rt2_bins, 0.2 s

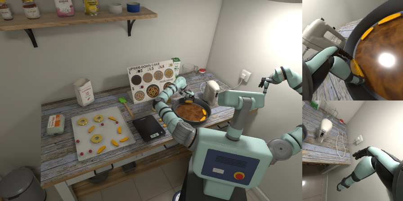R 471 -199 342, 0 0 -100, 100 0 0, 81, tips 13 -10 103, 18 89 104, 3 90 105. L 625 213 46, -1 0 -100, -29 96 0, 40, tips 13 -4 105, 13 -74 106, 5 -38 53. Base. Camera -584 271 964, 76 17 -62, 24 -97 4

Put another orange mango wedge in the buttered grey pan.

0 128 128 128 128 128 128 0 128 128 128 128 128 128 128 128 128 128 128 112 128 128 128 177 128 128 128 128 128 128 128 128 128 128 128 128
